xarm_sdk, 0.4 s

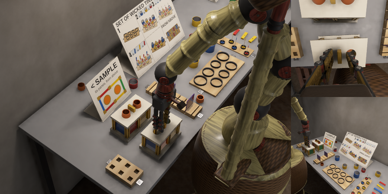R 309 152 127, 0 -1 -100, 8 -100 1, 39. Base. Camera -300 985 1398, 44 -52 -74, -75 -66 2
arm.set_servo_cartesian([308.5, 152.4, 127.4, 179.7, 0.2, 4.8])
arm.set_gripper_position(249)
base.move(0.0, 0.0, 0.0)

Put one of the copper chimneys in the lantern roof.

arm.set_servo_cartesian([309.3, 152.2, 127.5, 179.7, 0.2, 4.8])
arm.set_gripper_position(354)
base.move(0.0, 0.2, 0.0)
